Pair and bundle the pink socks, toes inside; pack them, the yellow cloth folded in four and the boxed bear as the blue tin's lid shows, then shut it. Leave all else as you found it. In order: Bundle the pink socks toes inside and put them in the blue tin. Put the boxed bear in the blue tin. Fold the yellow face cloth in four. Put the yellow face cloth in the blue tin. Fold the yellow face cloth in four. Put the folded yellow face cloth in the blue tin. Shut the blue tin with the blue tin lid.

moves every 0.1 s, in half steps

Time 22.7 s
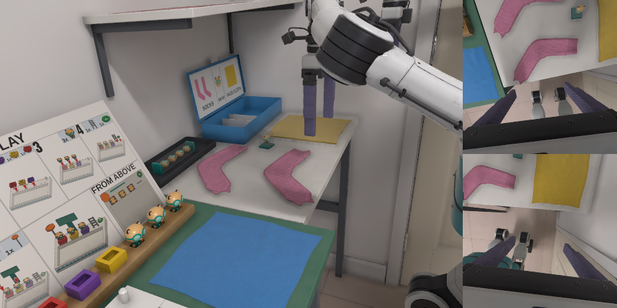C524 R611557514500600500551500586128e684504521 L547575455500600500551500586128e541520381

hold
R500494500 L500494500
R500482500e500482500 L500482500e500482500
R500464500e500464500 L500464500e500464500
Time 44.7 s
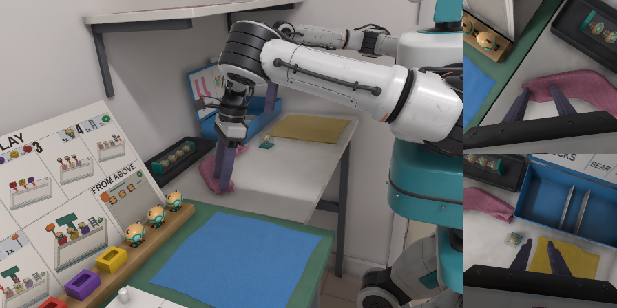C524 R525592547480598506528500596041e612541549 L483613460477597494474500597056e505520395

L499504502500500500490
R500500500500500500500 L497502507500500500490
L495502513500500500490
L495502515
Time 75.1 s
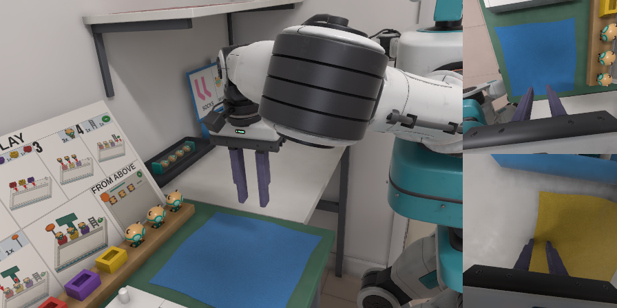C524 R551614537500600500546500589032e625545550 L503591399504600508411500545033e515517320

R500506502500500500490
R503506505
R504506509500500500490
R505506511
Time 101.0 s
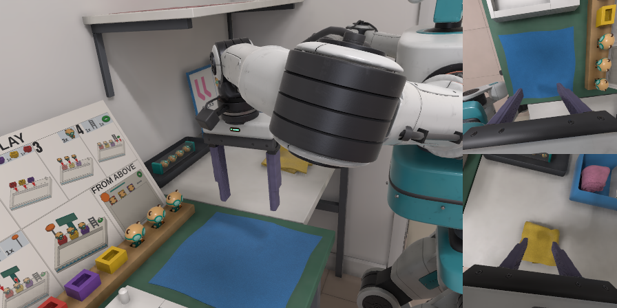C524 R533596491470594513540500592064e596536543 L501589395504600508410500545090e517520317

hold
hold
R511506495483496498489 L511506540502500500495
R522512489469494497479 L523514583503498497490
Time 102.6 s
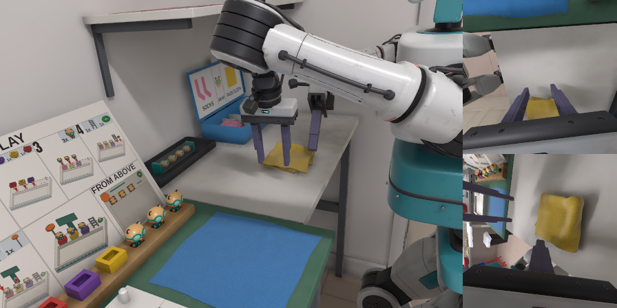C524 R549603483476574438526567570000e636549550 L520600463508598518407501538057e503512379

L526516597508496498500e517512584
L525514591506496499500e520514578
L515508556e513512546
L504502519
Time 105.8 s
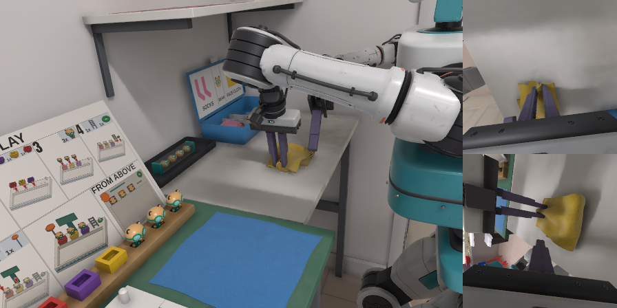C524 R549603483476574438526567570000e636549550 L526612483511597522411500545015e506522398

L500508498500500500492
hold
L500508498498500500494
L500508498498500500494
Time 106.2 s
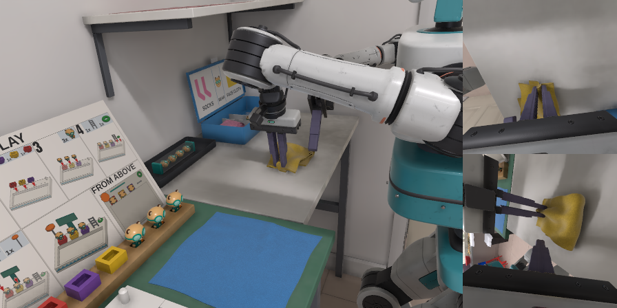C524 R549603483476574438526567570000e636549550 L526612483511597522411500545011e506522398

L500508498498500500494
L500508498498500500494
hold
L500508498500500500495
L500508498500500500495
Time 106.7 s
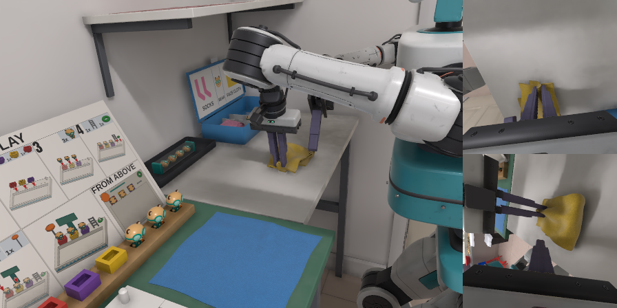C524 R549603483476574438526567570000e636549550 L526612483511597522411500545010e506522398

L500508498498500500495
hold
hold
R486518491500512500500
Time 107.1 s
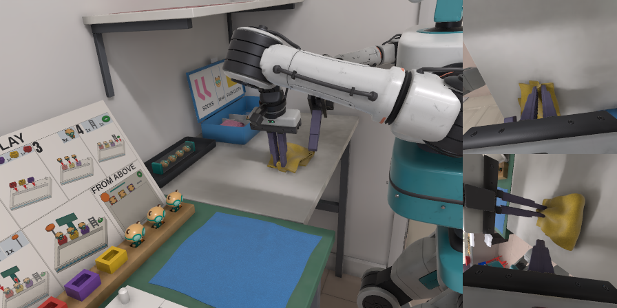C524 R549603483476574438526567570000e636549550 L526612483511597522411500545010e506522398

R476536483500524500500
R479536482500522500500
R486528491500516500500
R491524496
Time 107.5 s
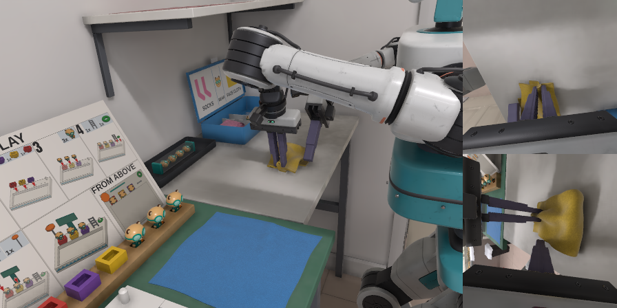C524 R545610480467575442537567565000e635551550 L526612483511597522411500545010e506522398

R496520499 L500506498
R500512502 L500494500
L503480505
L507476515
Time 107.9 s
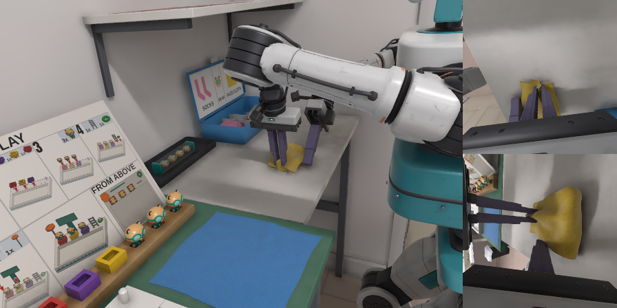C524 R544612480467574442537567565000e635552550 L526610483511597522411500545010e506522398

R500502500500500500500 L512482524
L515490529
L517494531
L517498531
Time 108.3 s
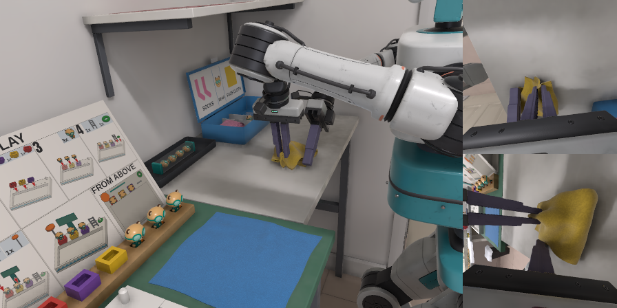C524 R544612480466574442537567564000e635552550 L530607489511597521411500545010e509521404

L517500529
L510500518
hold
hold
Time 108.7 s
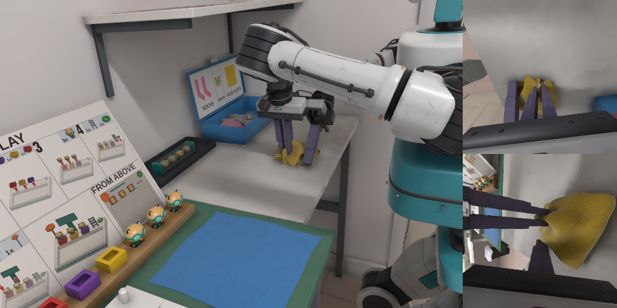C524 R544612480466574442537567564000e635552550 L532607493511597521411500545010e511522407

hold
L496504507
L489510515
L488514517
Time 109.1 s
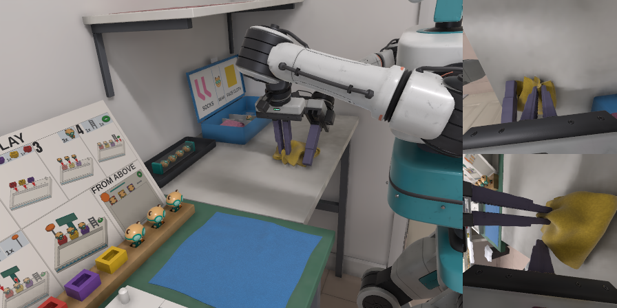C524 R544612480466574442537567564000e635552550 L531608495511597522411500545010e512524408

L489512513
L499508504
L509502496
R504494501 L515500493
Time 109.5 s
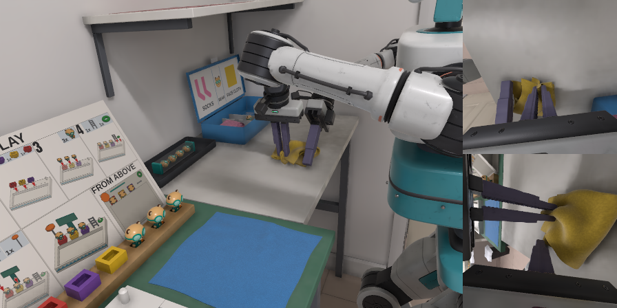C524 R544612480466574442537567564000e635552550 L531610496511597522411500545010e512525409

R511484502 L514502491500500500510
R513478501 L509500494500500500508
R515480501 L503498497500500500526
R517482502 L500498500
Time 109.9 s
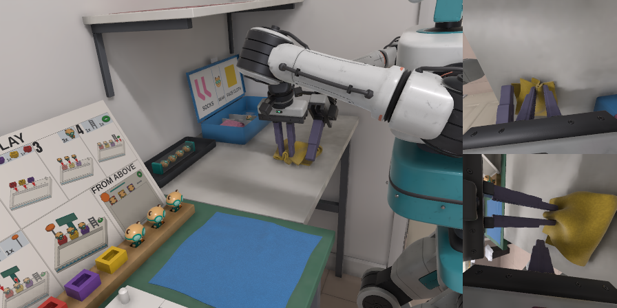C524 R547608480466574442537567565000e638550549 L533610494510597522411499545018e512524409

R517482504 L500498500500500498536
R515482503 L500496500
R515482503 L499492496e501488498
R517482502 L492462481
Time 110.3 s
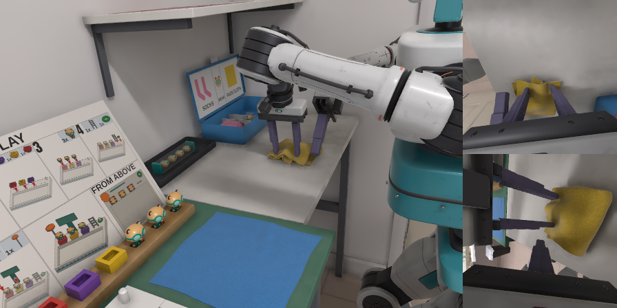C524 R551604481466574442537567565000e642548549 L533609494511597522411500545054e512523408

R515484505502500500511 L482432459499500502497
R501488512514504497500 L474442430
R487492522528506496521 L471470410496500501494
R477492526534508496500 L468488399494500501500
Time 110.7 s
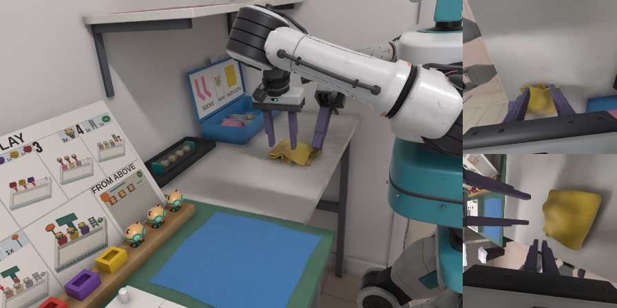C524 R551602483466581451540559570021e641547549 L527598480510597521411499545048e507514394

R478492528534508496512e448488508 L470492396492500502497
R478492530534508496500e442484505 L470492396
R478494530536510496510 L468494397494500501500
R480492527536510496500 L468494397492500502500e496488411
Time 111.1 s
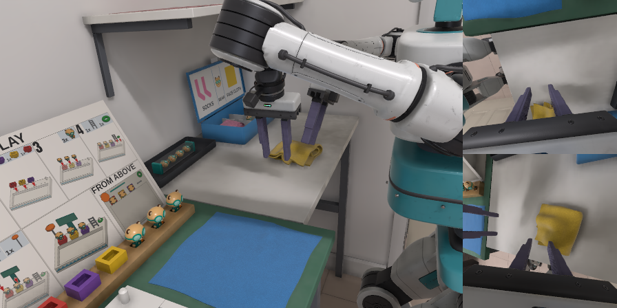C524 R546600490467591476546538580042e629544550 L520596458508598518411499545045e503511374

R480490529534508494511 L470494396492500502495e502490409
R480490529534508494500 L470492396492500502500e504498409
R480490529536508496511 L468492397494500501497e509504406
R480488529536508496500 L468494397494500501500
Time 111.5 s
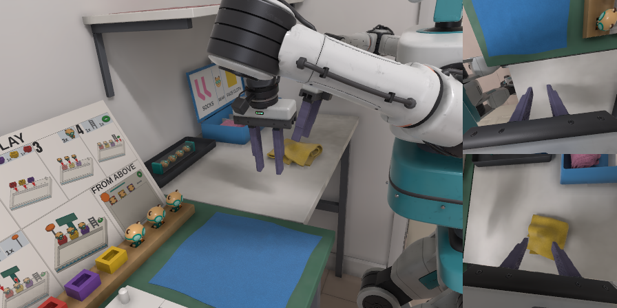C524 R542598496469595503552514584064e613540549 L514594435507599514411499545037e504510353

R482488527532508497500 L470492396492500502500
R487492515520506497500 L468492397492500502500
L468492397494500501495e532520408
L468492397495500503500
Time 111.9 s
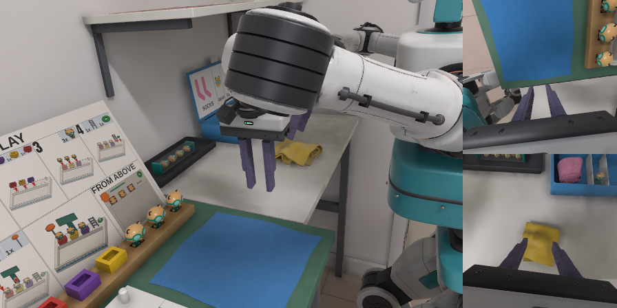C524 R539596500472594519556500583064e604538546 L507592413505599511411500545032e509515331

L472492404493500504500
L482498440
L493500479
hold
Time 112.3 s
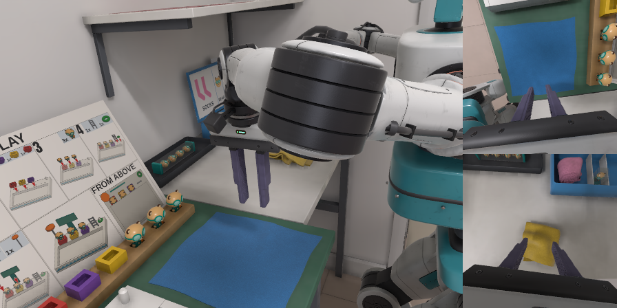C524 R539596500472594519556500583064e604538546 L503591399504600509411500545032e515519320

hold
R501502496496514499497
R500502492492528500500
R500502490489534498500
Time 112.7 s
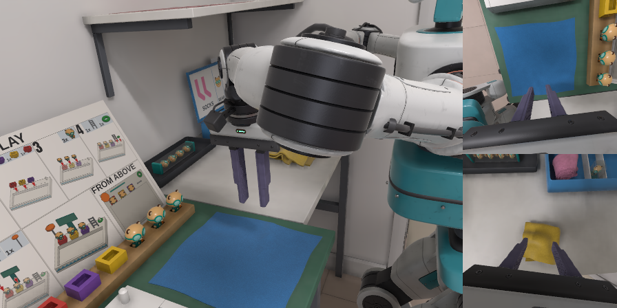C524 R539596499474595519564503576064e602538546 L503591399504600508411500545032e514519320

R499504488489534498500
R499504488489534498494
R500504490489534496492
R499504488489534496500
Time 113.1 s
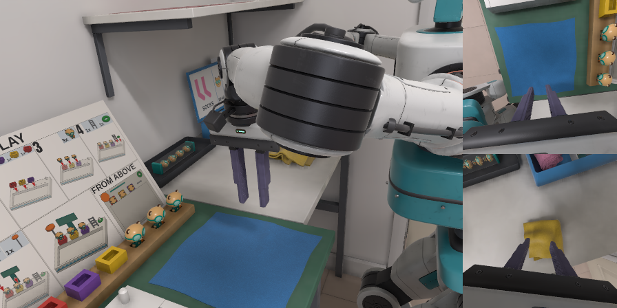C524 R539597496481597517582507557053e598539544 L503591399504600508411500545032e514519320

R499502488489534498497
R499502488489534498500e488498494
R499504488489534498497e491496496
R499504488491534498500
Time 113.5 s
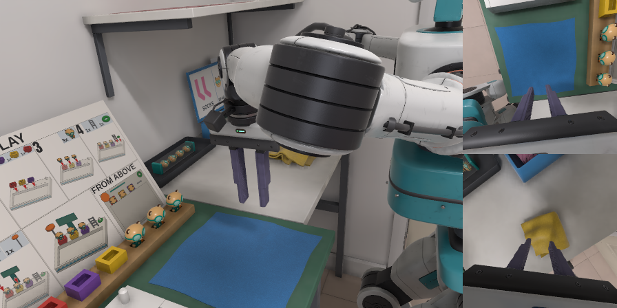C524 R539598494486598513594509532047e595539543 L503591399504600508411500545032e514519320

R499504488489532498500
R499502488489532498500
R499502488489534498495
R499502486489534498500
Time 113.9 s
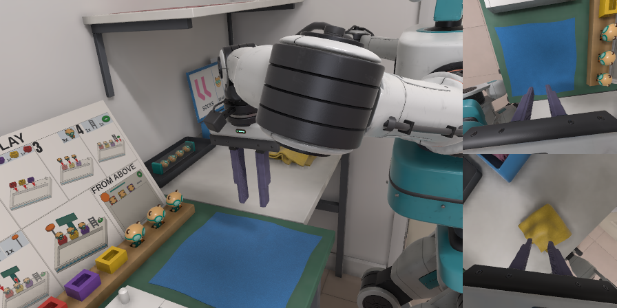C524 R539598491491599509599509506042e593540542 L503591399504600508411500545032e514519320

R497504488489534498497
R497504488489534498500
R499502486489534498500
R499502486489532498500
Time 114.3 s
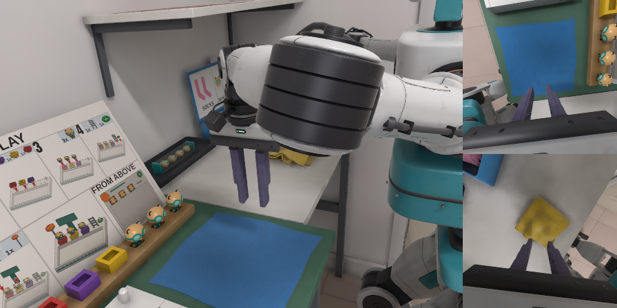C524 R538599488493600503598507479039e592541542 L503591399504600508411500545032e514519320

R497502486489532498495
R497502488489534498500
R497504488489534498500
R498506490489530498500
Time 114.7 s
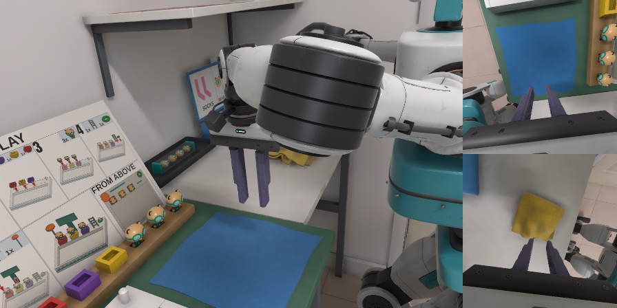C524 R538599485495600496589503455034e593542542 L503591399504600508411500545032e514519320

R498510490491526498500
R499516494496516499500
R499520496498504500497
R501514498
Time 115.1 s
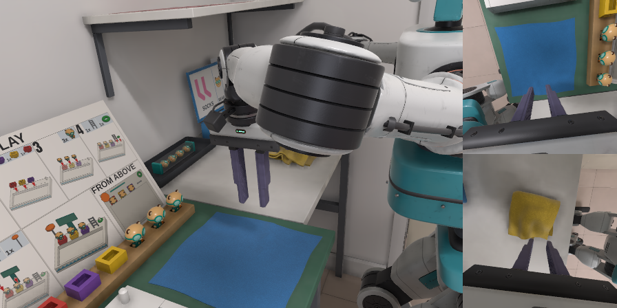C524 R537603484495600493583500444034e593545542 L503591399504600508411500545032e514519320

hold
R500502502
hold
hold
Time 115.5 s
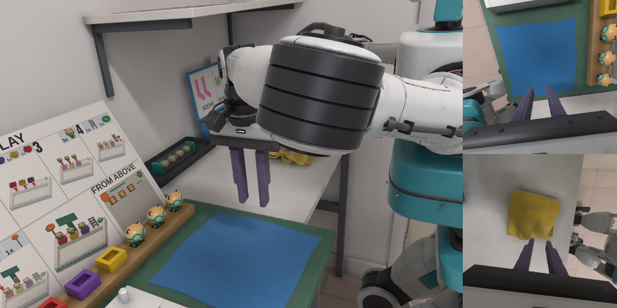C524 R538604484495600492583500444031e593545542 L503591399504600508411500545032e514519320

hold
R500520502507504494500
R501542506510508491500
R501542504509508494500
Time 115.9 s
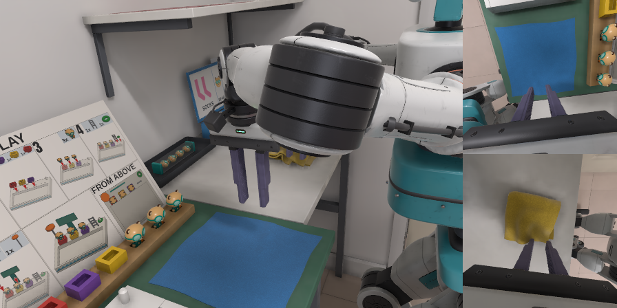C524 R538609485499600497581500441031e591546541 L503591399504600508411500545032e514519320

R502532501507506496500
R502524500
R500520500
R498512500e500500500
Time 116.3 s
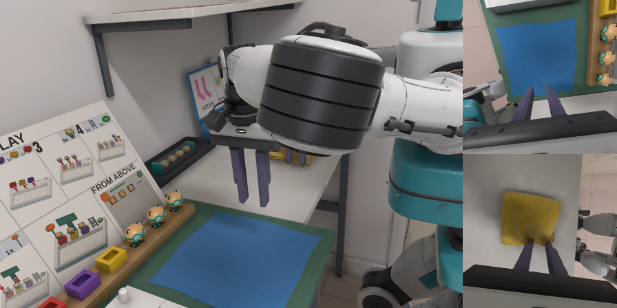C524 R538613485499600500580501440031e589548540 L503591399504600508411500545032e514519320

R499510502500500500490e500500500
R495512503e500502500
R493510506498500499490
R492510508
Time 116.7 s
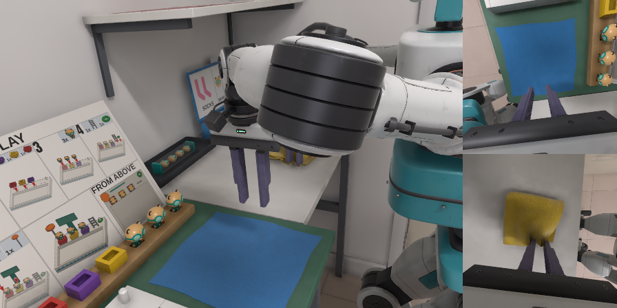C524 R537613486499600501580501440021e589547540 L503591399504600508411500545032e514519320

R495512505498498499490
R494510508500500498490
R495510505498500499494
R495512505498500500495
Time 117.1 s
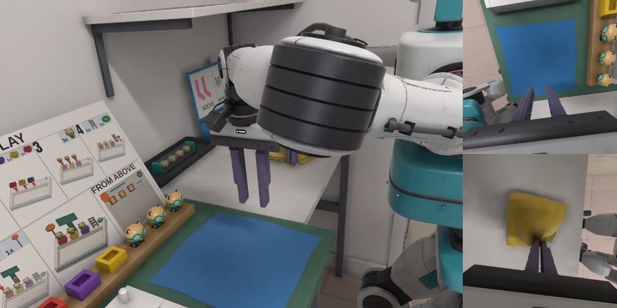C524 R535613487499600500580500440005e589547540 L503591399504600508411500545032e514519320

hold
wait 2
R500510502500500498490
hold
hold
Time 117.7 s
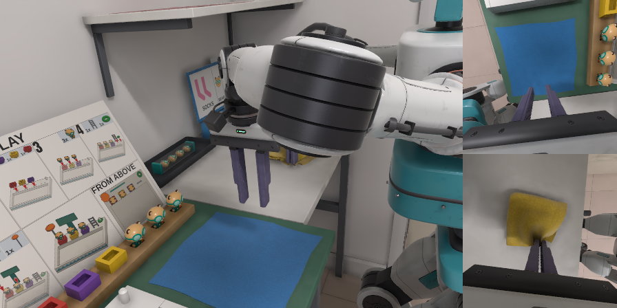C524 R535613487500600500580500440005e588547539 L503591399504600508411500545032e514519320

R510474508
R520438516
R528420522498498500500
R533422527498494500500
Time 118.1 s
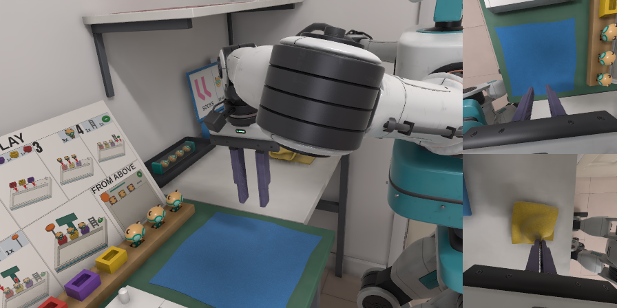C524 R540600490499600500580500440004e593543542 L503591399504600508411500545032e514519320

R538436540496490501500
R545448551493484504500
R550456556493480504500
R551464560493482504500
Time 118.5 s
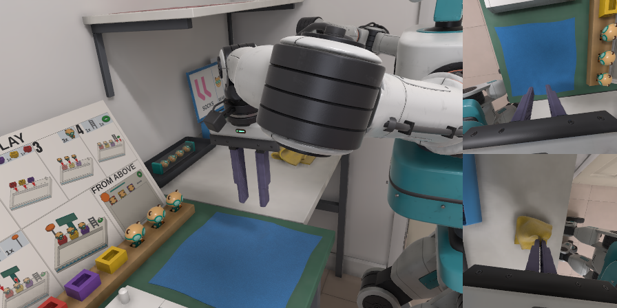C524 R550589502496600494587501451004e609539548 L503591399504600508411500545032e514519320

R552482564494486501500
R552502566
R551520568500496500500
R548530567
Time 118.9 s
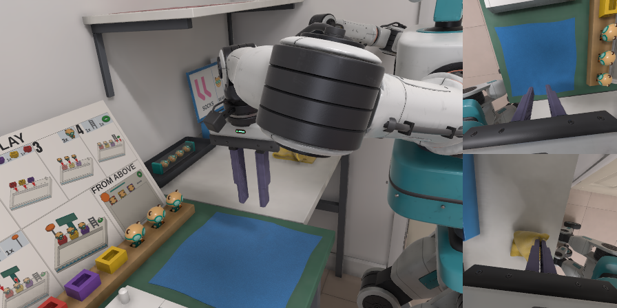C524 R561590516495600492589501455004e629541550 L503591399504600508411500545032e514519320

R545540561
R539546555
R531548544
R524544533
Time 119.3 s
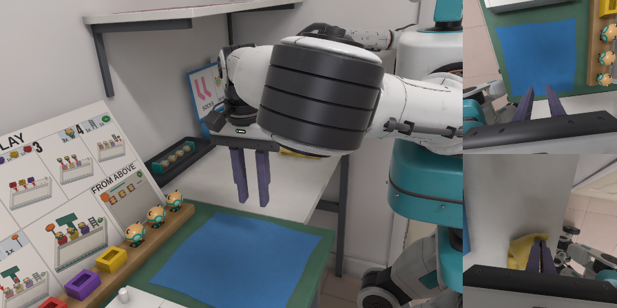C524 R569600527496600492589500455004e644543549 L503591399504600508411500545032e514519320

R516538527
R513530522
R509518512
R503506505
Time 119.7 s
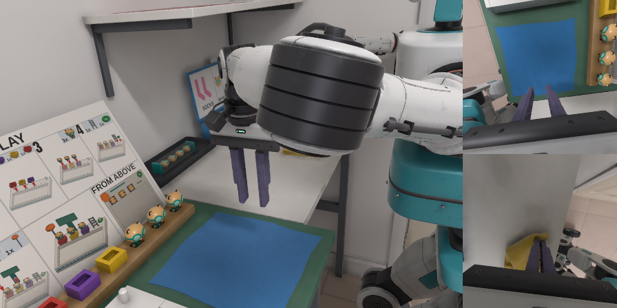C524 R572605531496600492589500455004e649543548 L503591399504600508411500545032e514519320

hold
hold
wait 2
L521504536502516501497
L541506573507530504494
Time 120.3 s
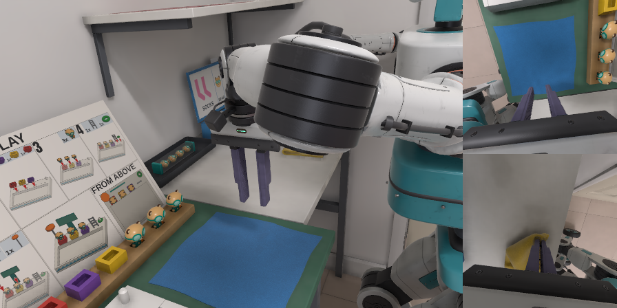C524 R571605531496600492589500455004e649543548 L505591402504600509413499549032e513518323

L549508587508536506500e472470564
L549508587510536506491e473472572
L551508587509538504500e474478576
L551508587509538504496e477484577
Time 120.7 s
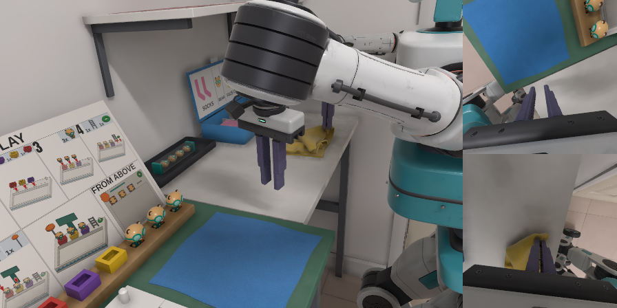C524 R571605531496600492589500455004e649544548 L516593421502599513430492571023e507512339

L549508587510536506500e480488581
L549508587512536506497e484490582
L551508587512538506500
L551508587510538506497
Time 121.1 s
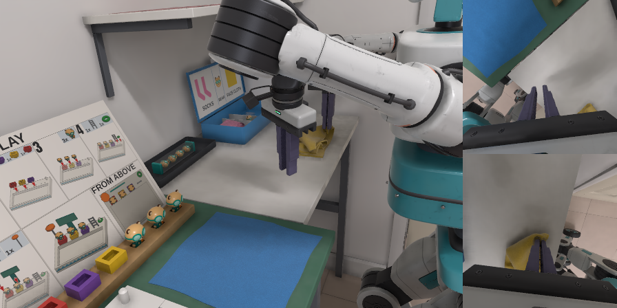C524 R571605531496600492589501455004e649543548 L526595440502598519453484587016e503509358

L551508587509536504500
L549508587509536504497
L550508585510536506500e507504583
L550506585512536506500e515502581
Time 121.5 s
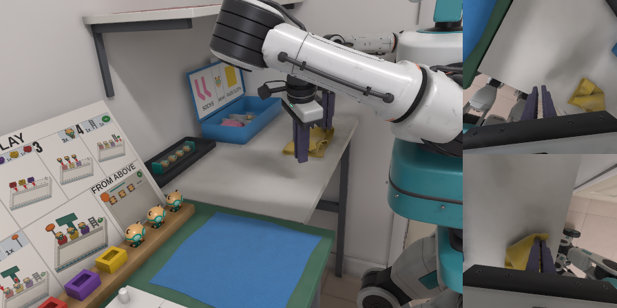C524 R571605531496600492589500455004e649543548 L538597459504597524479478595010e504511378

L551506587512538506500
L550508585510538506497
L550508585510536506500
L548508585510536506495
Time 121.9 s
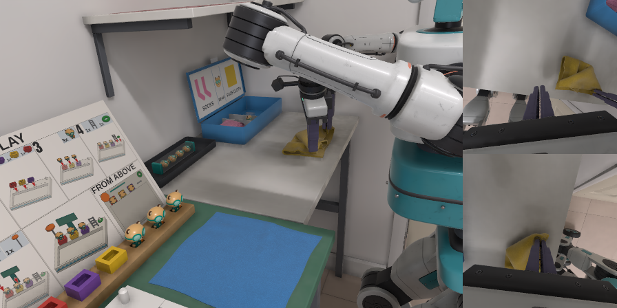C524 R571605531496600492589500455004e649544548 L549599478508596528508471595004e508514396

L550506585510536506500
L547510581509534504500
L535528564507524503500
L521546545505514503500
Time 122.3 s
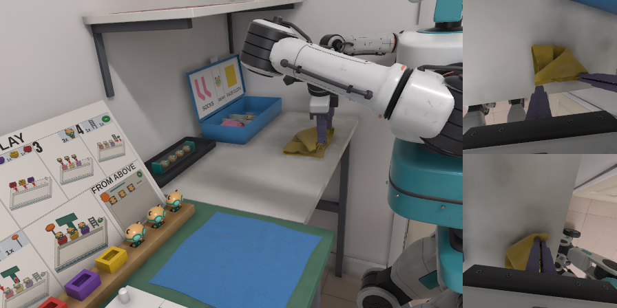C524 R572605531496600492589500455004e649544548 L559602494512594531531467589000e514521411

L508548527
L504542516e508518517
L501536506e504512509
R500500498 L496528499e498510500
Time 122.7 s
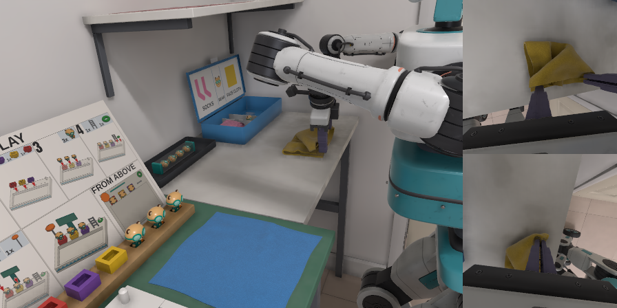C524 R571605531496600492589500455004e649543548 L561612499512594532534466588000e516526415

R497498495 L483516479496500501500
R494496491 L470506458492500502500
R493496489 L461506447489500505500
R493496489 L461506445487500505500
